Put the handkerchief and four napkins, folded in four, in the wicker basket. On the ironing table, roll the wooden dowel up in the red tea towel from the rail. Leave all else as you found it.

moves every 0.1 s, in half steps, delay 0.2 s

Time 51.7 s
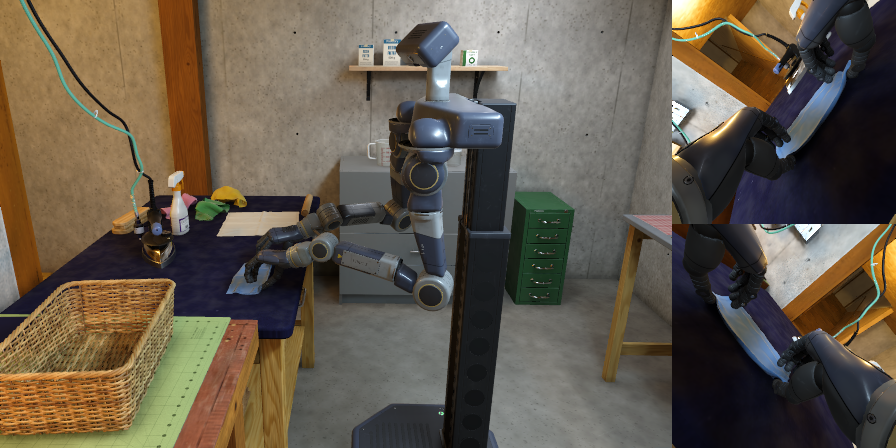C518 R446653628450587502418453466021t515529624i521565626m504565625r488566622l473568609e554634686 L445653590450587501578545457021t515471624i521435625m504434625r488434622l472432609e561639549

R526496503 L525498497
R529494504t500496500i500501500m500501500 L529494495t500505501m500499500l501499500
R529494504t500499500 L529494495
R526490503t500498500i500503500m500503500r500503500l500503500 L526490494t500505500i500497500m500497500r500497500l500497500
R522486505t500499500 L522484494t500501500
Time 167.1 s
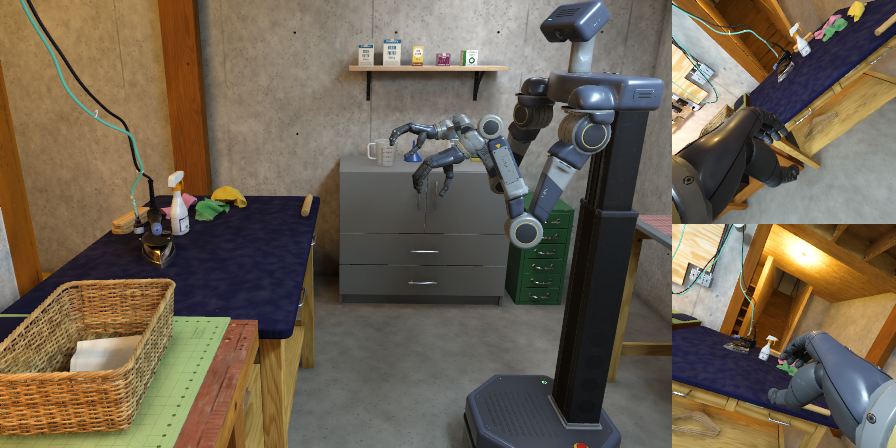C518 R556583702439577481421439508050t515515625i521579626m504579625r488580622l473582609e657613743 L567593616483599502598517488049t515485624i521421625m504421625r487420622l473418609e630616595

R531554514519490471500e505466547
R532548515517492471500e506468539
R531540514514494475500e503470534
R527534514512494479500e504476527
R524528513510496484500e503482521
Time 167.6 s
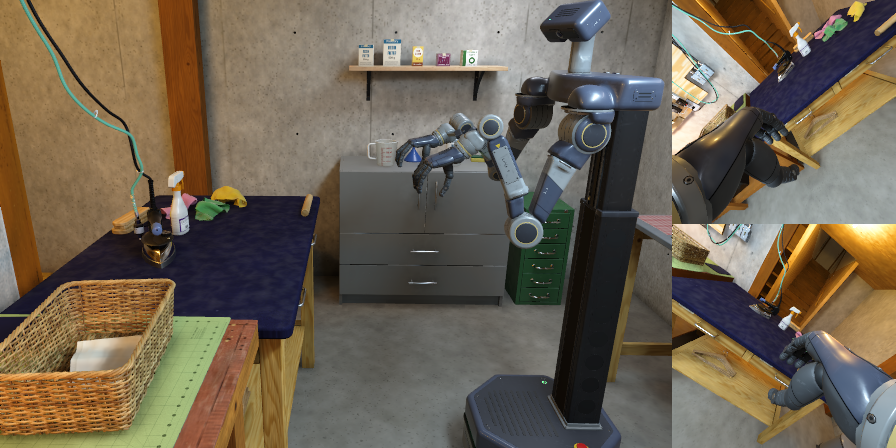C518 R564597706462592490408461492050t515515625i521579626m504579625r488580622l473582609e658605753 L567593616483599502598517488049t515485624i521421625m504421625r487420622l473418609e630616595

R520520508507496488500e503484516
R513510505505498491500
R508504503
hold
hold
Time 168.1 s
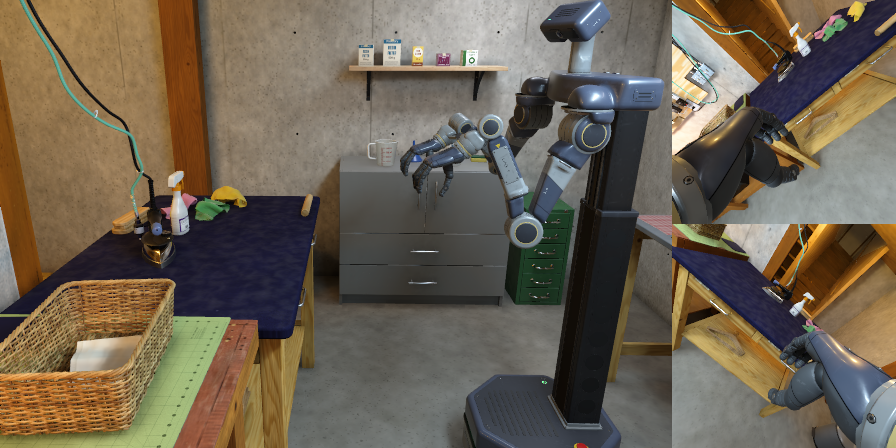C518 R570603709475597496404474487050t515515625i521579626m504579625r488580622l473582609e660601758 L567593616483599502598517488049t515485624i521421625m504421625r487420622l473418609e630616595

R501498497
hold
B501499500
B504496500
B509492500
B514487500
B519483500
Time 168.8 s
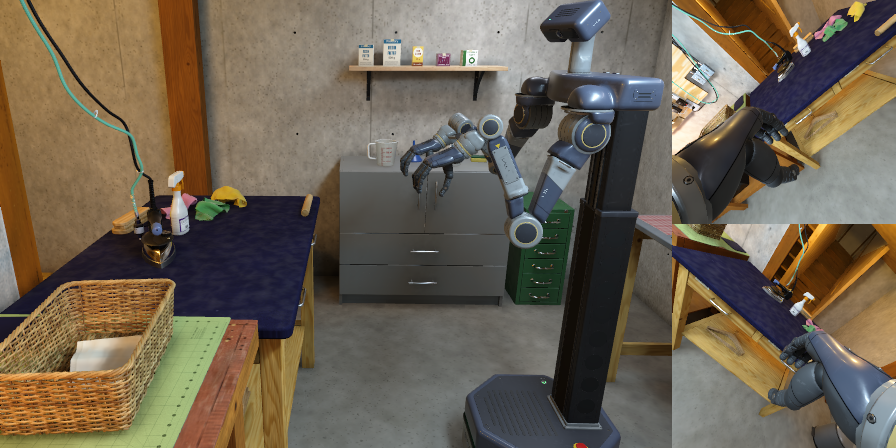C518 R569603710474597496404474487050t515515625i521579626m504579625r488580622l473582609e658601760 L567593616483599502598517488049t515485624i521421625m504421625r487420622l473418609e628616597

B524479500
B528475500
B532471500
B536467500
B539464500
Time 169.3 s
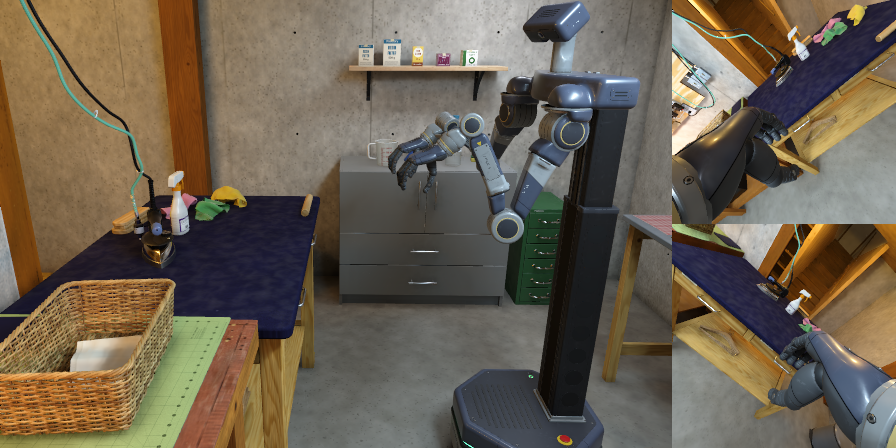C518 R558603720474597496404474487050t515515625i521579626m504579625r488580622l473582609e648601769 L556593627483599502598517488049t515485624i521421625m504421625r487420622l473418609e618616607

B542461500
B545459500
B547457500
B549455501
B551454501
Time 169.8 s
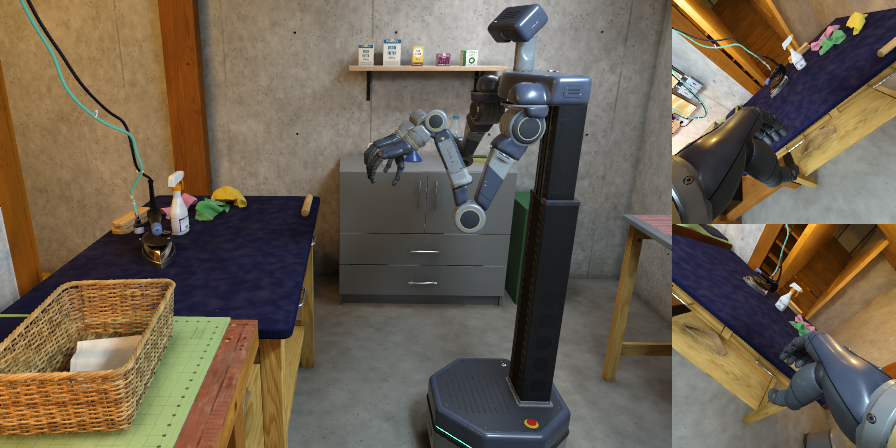C518 R536603742474597496404474487050t515515625i521579626m504579625r488580622l473582609e626601790 L534593648483599502598517488049t515485624i521421625m504421625r487420622l473418609e596616628

B552453500
B552453500
B552453500
B551453500
B550454500
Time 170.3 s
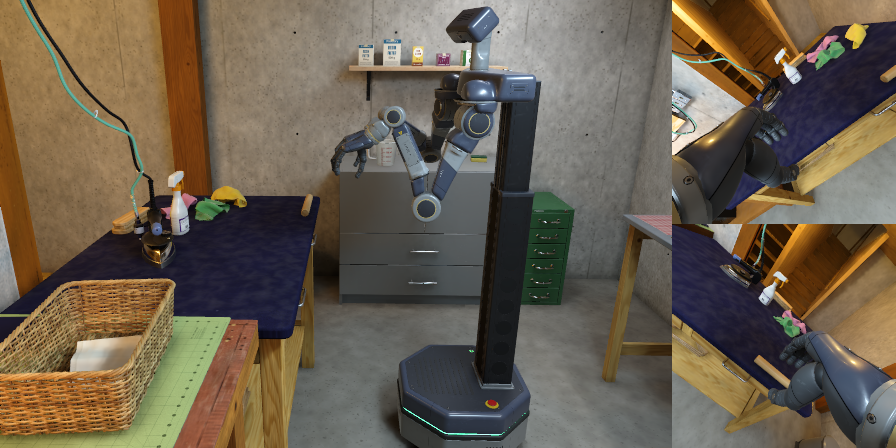C518 R505603771474597496404474487050t515515625i521579626m504579625r488580622l473582609e593601823 L503593678483599502598517488049t515485624i521421625m504421625r487420622l473418609e563616660

B549455500
B548457500
B545459500
B542461500
B539464500
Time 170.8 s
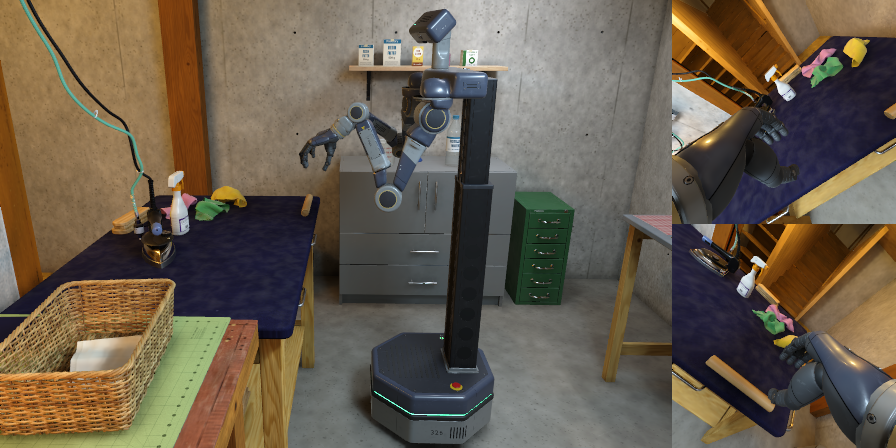C518 R478603798474597496404474487050t515515625i521579626m504579625r488580622l473582609e566601848 L476593704483599502598517488049t515485624i521421625m504421625r487420622l473418609e537616686

B536468500
B532471500
B528475500
B523479501
B519483500
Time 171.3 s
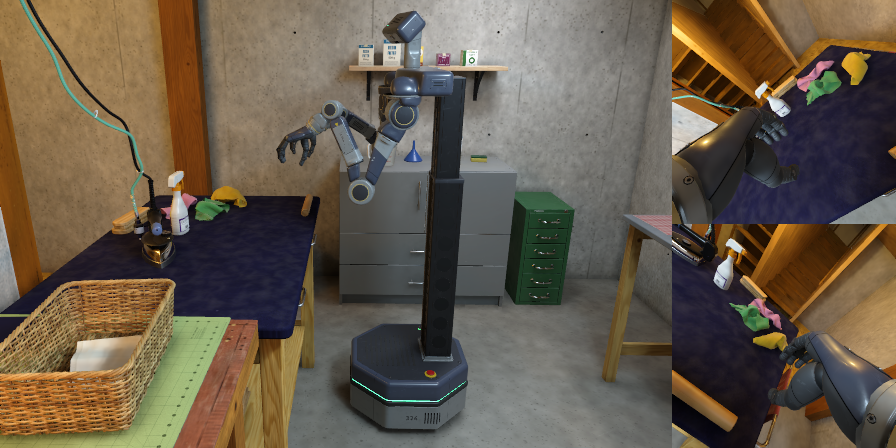C518 R458604817474597496404474487050t515515625i521579626m504579625r488580622l473582609e548601867 L457593723483599502598517488049t515485624i521421625m504421625r487420622l473418609e518616704

B514487500
B509491500
B504496500
hold
hold
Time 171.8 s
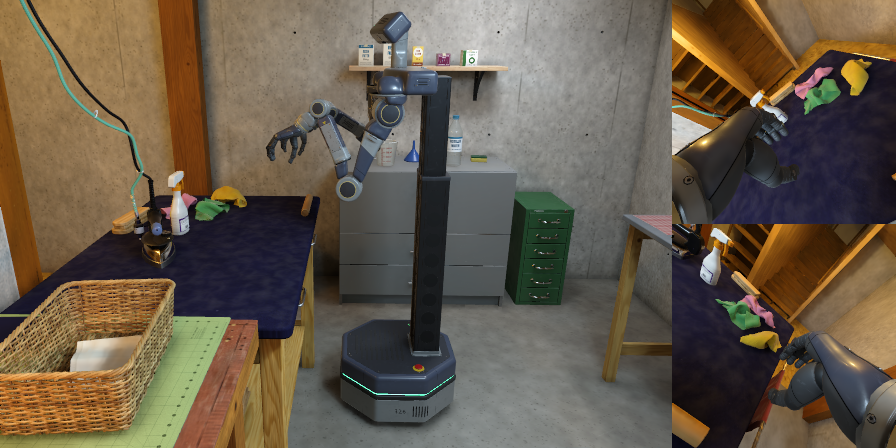C518 R450604825475597496404474486050t515515625i521579626m504579625r488580622l473582609e541601873 L448593731483599502598517488049t515485624i521421625m504421625r487420622l473418609e511616711

hold
hold
hold
hold
hold
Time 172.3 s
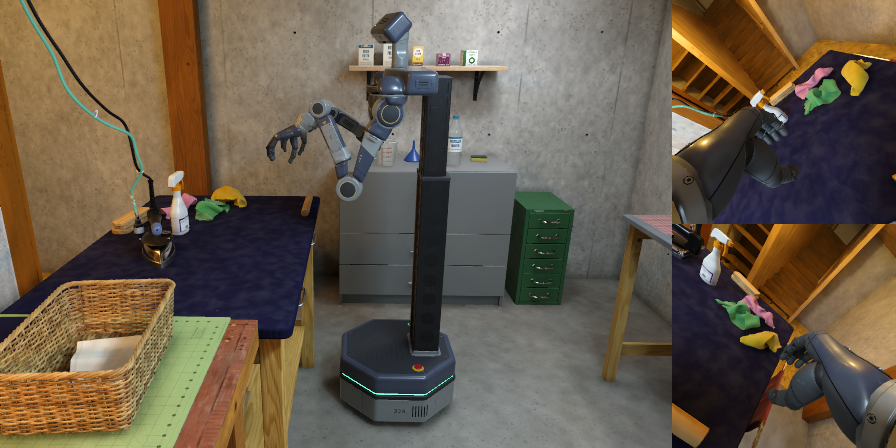C518 R451603824474597496404474486050t515515625i521579626m504579625r488580622l473582609e541601873 L449593731483599502598517488049t515485624i521421625m504421625r487420622l473418609e511616710

hold
hold
R483510497501502497500 L479514508
R462520499500502496500 L455528518499502498500
R453524499500502496500 L445534520500504496500
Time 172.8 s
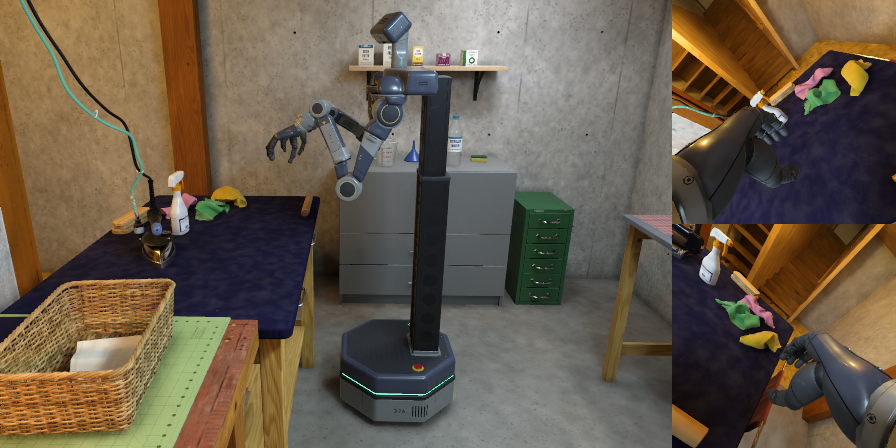C518 R450604824475597496404474487050t515515625i521579626m504579625r488580622l473582609e539600873 L448593731483599502598517488049t515485624i521421625m504421625r487420622l473418609e512616711

R454524498502502495500 L444534518
R459524498502502495500 L449534518500502500500
R459522498500504496500 L452532519500502500500
R459522498500504496500e462488496 L452530519499502498500
R459524498500502496500e463486498 L449530518499504498500
